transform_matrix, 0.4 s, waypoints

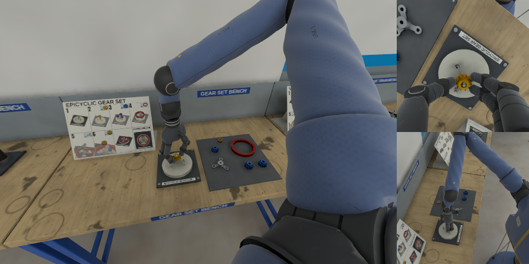R 598 -233 82, 0 -1 -100, -13 99 -1, 30, tips 0 -27 176, 15 25 178, -15 26 178. Head -33 37. Camera 129 -53 589, 67 -43 -60, -54 -84 0
matrix: -0.992 -0.128 0.004 0.598 -0.128 0.992 -0.005 -0.233 -0.003 -0.006 -1.000 0.082; gripper: 0.030; thumb: 0.000 -0.027 0.176; index: 0.015 0.025 0.178; middle: -0.015 0.026 0.178
head: -0.572 0.641

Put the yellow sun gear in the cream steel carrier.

matrix: -0.992 -0.128 0.004 0.598 -0.128 0.992 -0.005 -0.232 -0.003 -0.005 -1.000 0.071; gripper: 0.015; thumb: 0.000 -0.020 0.174; index: 0.015 0.019 0.176; middle: -0.015 0.020 0.176
head: -0.566 0.641
